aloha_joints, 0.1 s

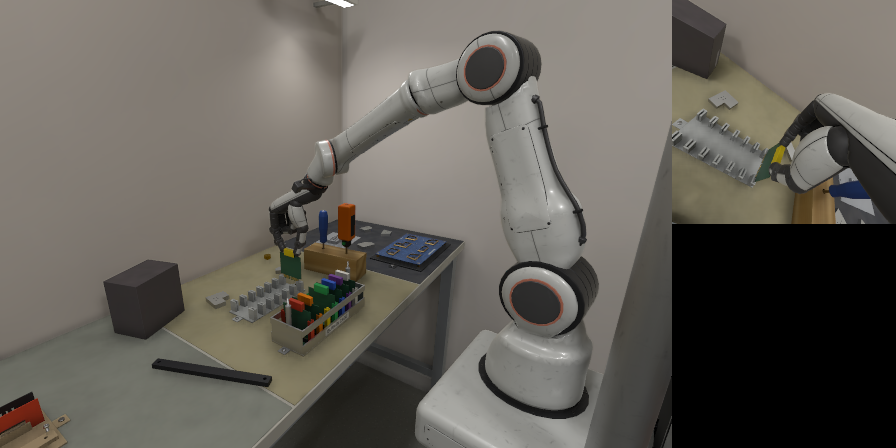R joints 3 14 105 7 29 -29, 691 6 129, 0 0 -100, 99 12 0, 16, tips 22 40 176, 22 94 178, 9 62 97, -14 57 86, -30 57 78. Torso joints 432. Base. Camera -31 611 494, 64 -71 -30, -74 -67 -1
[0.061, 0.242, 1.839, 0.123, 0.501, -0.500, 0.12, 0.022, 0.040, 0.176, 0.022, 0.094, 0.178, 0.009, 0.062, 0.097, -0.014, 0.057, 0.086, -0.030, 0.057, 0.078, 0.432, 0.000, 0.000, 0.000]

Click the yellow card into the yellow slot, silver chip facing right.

[0.060, 0.201, 1.780, 0.048, 0.615, -0.480, 0.01, 0.023, 0.052, 0.173, 0.023, 0.082, 0.175, 0.009, 0.062, 0.093, -0.014, 0.058, 0.082, -0.030, 0.058, 0.075, 0.432, 0.000, 0.000, 0.000]
